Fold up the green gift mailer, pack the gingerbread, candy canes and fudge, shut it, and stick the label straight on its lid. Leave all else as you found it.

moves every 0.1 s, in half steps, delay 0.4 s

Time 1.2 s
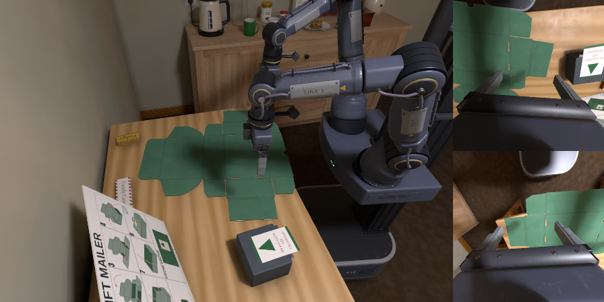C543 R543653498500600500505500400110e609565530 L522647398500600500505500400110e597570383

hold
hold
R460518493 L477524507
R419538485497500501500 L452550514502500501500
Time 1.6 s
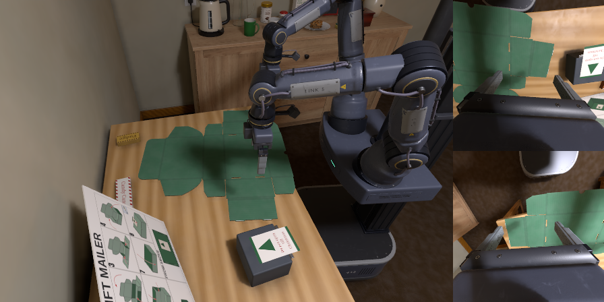C543 R543653499500600500505500400110e609565530 L522647398500600500505500400110e597570383

R398550484 L439564517503502499500
R402546484497502501500 L440560518504502500500
R405544484497502501500 L445556519
R403544483 L446556517503500502500
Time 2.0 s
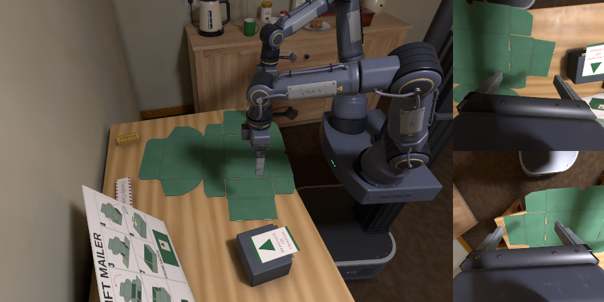C543 R535657497500600499505499400110e600567527 L517652400500600500505500400110e591573384

R402544482496500502500 L442558517
R402546482496502502500 L442560517502502501500
R403548483496502502500 L448564518502502501500
R412552483 L458566517503500502500
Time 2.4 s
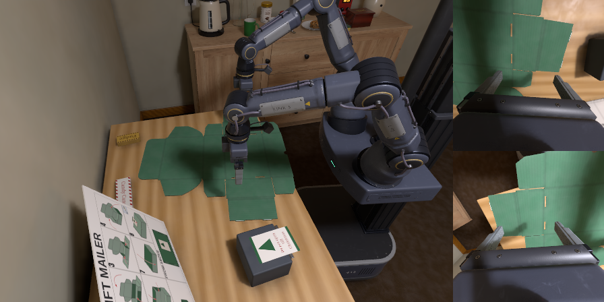C543 R516666494501600498504498400110e585573523 L506664403500600503504503400110e581580386

R438572482 L474574517
R469586482499500502500 L490576513
R491564488 L500552507
R499530495 L502526504
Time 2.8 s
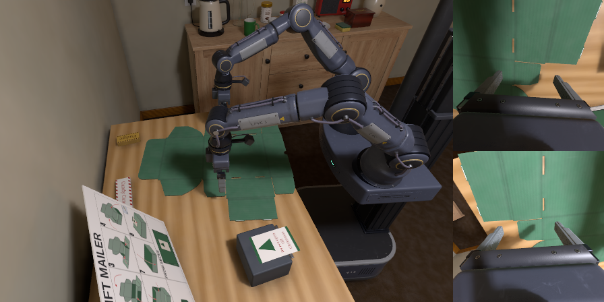C543 R493678490501600495503495400110e563591515 L493679407500600505504505400110e566595391

R501508498 L503508502
hold
hold
R504502493 L502504508501502498500
